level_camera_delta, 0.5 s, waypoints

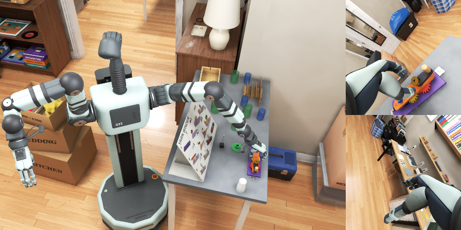R -517 976 657, 0 100 0, 33 0 -94, 81, tips 13 -10 103, 18 89 104, 3 90 105, -11 90 102. L 461 1286 973, 1 100 1, -98 1 19, 37, tips 13 -14 104, 20 -64 105, 5 -64 105, -8 -33 55. Base. Camera 1382, 1 71 71, 100 -1 0

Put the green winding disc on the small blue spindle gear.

R499500500 L463472580499439500501t500500500i500500500m499500500r500500500 B500500500
